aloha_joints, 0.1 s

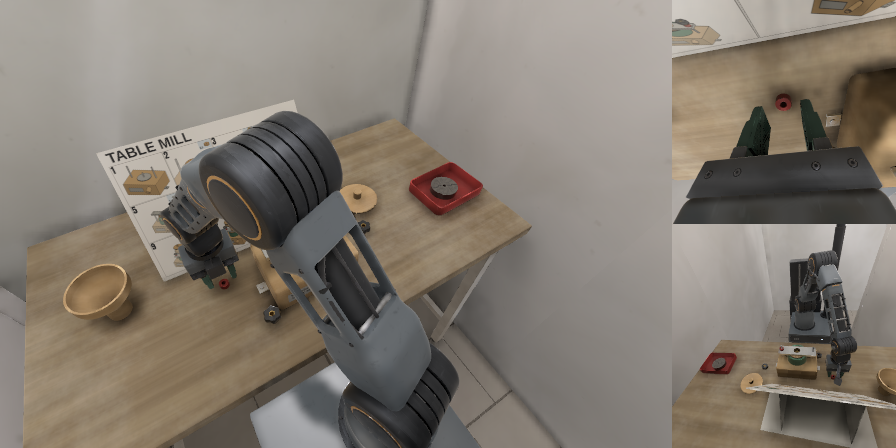R joints -21 28 110 0 42 21, 463 154 47, 1 0 -100, 1 -100 0, 40. Torso joints 488. Base. Camera 7 128 662, 56 -33 -76, -51 -86 0
[-0.367, 0.489, 1.923, -0.004, 0.725, 0.364, 0.42, 0.488, 0.000, 0.000, 0.000]

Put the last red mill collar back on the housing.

[-0.367, 0.493, 1.924, -0.004, 0.718, 0.364, 0.42, 0.488, 0.000, 0.000, -0.001]
